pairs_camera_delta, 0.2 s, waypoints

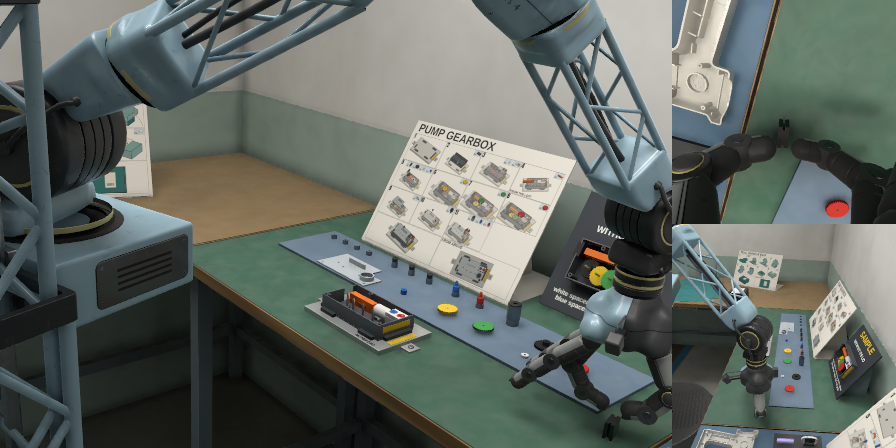R 373 250 1017, -5 95 32, -81 -22 54, 15, tips 0 -20 158, 30 125 157, 0 18 160, -30 125 157. Camera 579, 5 -95 -32

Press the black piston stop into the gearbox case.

position x=+0 y=+12 z=+5 rotation rx=+0.0 ry=+1.1 rz=+0.3 grip=+1 thumb thumb_x=+0 thumb_y=+0 thumb_z=+0 index index_x=+0 index_y=+1 index_z=-1 middle middle_x=+0 middle_y=+0 middle_z=+0 ring ring_x=+0 ring_y=+1 ring_z=-1
